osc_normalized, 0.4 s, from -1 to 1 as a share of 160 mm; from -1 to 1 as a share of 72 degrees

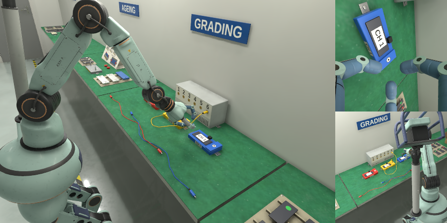R 533 -230 138, 69 -21 -69, 41 -67 62, 31, tips 0 -24 133, 20 11 132, -20 12 133. Base. Camera -28 -858 686, 48 72 -50, 84 -55 2

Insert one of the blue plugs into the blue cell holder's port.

[-0.202, -0.215, -0.054, -0.288, 0.217, 0.282, 0.57, 0.000, 0.000, 0.000, 0.000, 0.000, 0.000, 0.000, 0.000, 0.000, 0.000, 0.000, 0.000]
